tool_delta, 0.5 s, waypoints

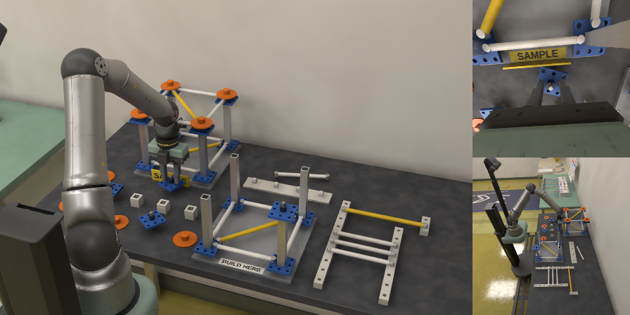R -215 980 1425, 0 100 0, 94 0 -35, 31. Base. Camera 1032, -1 54 84, 100 2 0

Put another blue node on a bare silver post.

R500500501500501500469
